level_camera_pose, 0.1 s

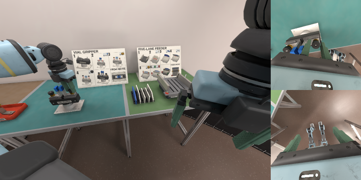R 147 184 100, 0 100 0, 93 0 -37, 110. L -372 315 413, 0 100 0, 96 0 -27, 33. Base. Camera 1269, 0 61 79, 100 0 0
R537546275500600500593500463110 L407579353500600500596500473033 B500500500

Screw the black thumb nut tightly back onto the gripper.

L407579353500600500600500493033
